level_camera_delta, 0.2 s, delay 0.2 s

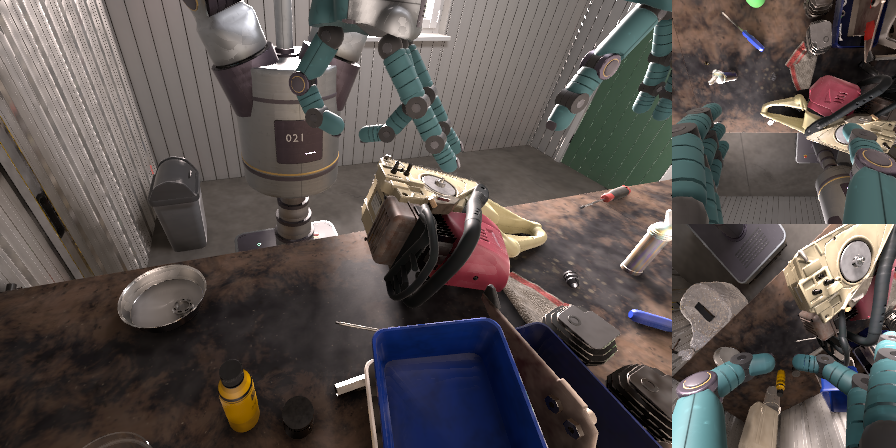R 33 216 506, -6 100 -6, 93 3 -38, 26, tips 0 -29 208, 37 158 212, 0 26 210, -37 158 212. L 476 168 549, 0 100 0, -95 0 -30, 202, tips 0 119 232, 37 -117 234, 0 -117 234, -37 -117 234. Camera 533, 3 61 79, 100 -4 0

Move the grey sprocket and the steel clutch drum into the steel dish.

R596500537501502510499t500500500i500503496m500500500r500505496 L500500500t500501500
